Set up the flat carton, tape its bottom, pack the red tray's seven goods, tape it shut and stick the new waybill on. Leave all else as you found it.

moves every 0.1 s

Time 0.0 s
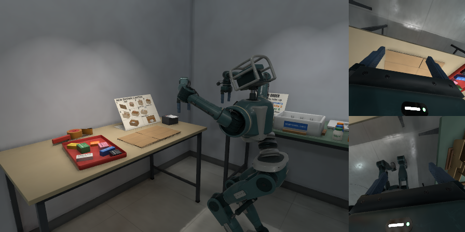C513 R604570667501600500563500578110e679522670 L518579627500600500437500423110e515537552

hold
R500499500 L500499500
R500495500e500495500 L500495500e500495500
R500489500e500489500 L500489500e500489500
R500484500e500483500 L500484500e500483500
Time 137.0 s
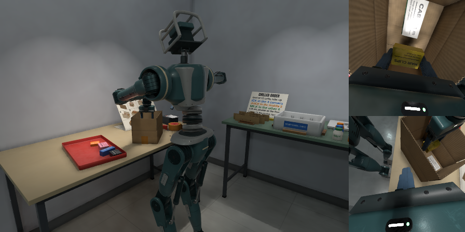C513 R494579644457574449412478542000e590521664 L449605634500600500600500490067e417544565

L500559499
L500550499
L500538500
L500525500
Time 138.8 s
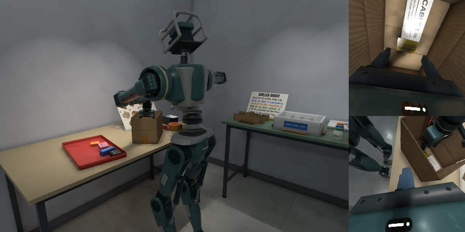C513 R494579644457574449412478542000e590521664 L449607634500600500599500490082e418546565

L500436500
L498438499500500500503
L488445497501498500500
L475455494502495501500e485482488
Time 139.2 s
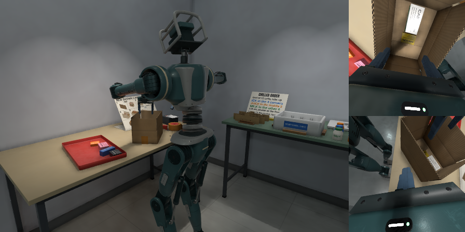C513 R494579644456574449412477542000e590521664 L445582633500600502600501492085e413534565

L459468488503492501500
L447480483504490502500
L440490480506488502500
L440498479507488503500
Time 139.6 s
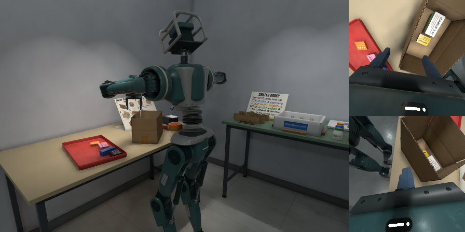C513 R494579644457574449412478542000e591521664 L422575626496600509600503508085e403530552

L441509478506489504500
L444518477506490503500
L447526476505491503500
L449530476503492502500
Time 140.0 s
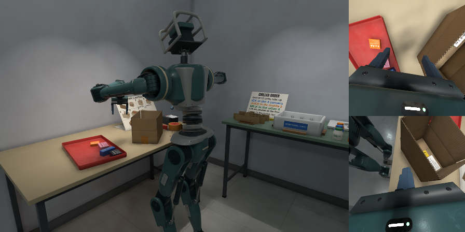C513 R494579644457574449412478542000e591521664 L399583617490598516597506522085e397533534

L452535476502494501500
L452536477501495500500
L452536477500495499500
L452535478500496498500
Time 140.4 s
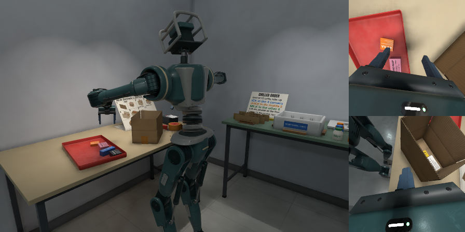C513 R494579644457574449412478542000e591521664 L378598607490598516595504530085e396539525

L452534478500497497500
L455531478500497497500
L465523482500497498500
L478516488
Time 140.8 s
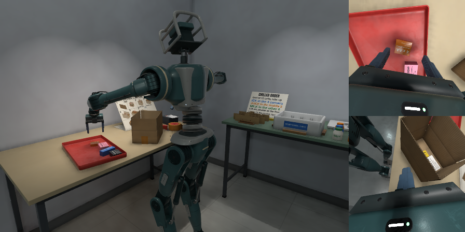C513 R494579644457574449412478542000e591521664 L360610600494599516594500534085e397542524

L490507495
L497502498501500500500
hold
L500500500
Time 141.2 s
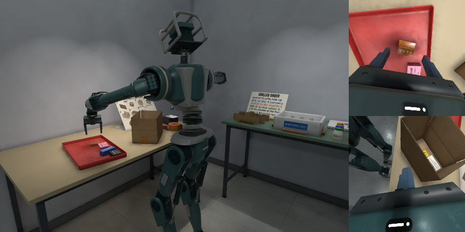C513 R494579644457574449412478542000e591521664 L359611599494598517594500534085e397543524

L500502501
L500511500
L500523499
L500536500
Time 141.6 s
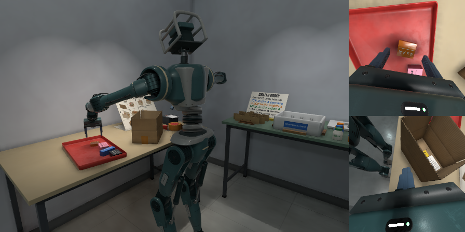C513 R494579644457574449412478542000e591521664 L359618599494598517594500534085e398545525

L501543500
L501537499499500500500
L500523500
L500510501
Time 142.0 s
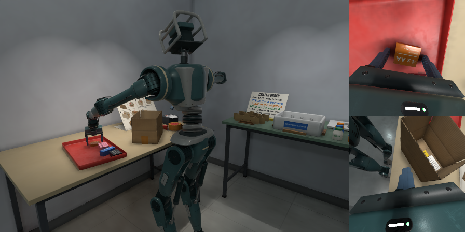C513 R494579644457574449412478542000e591521664 L359631599494599516594500534085e402551531

hold
hold
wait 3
L499500500
hold
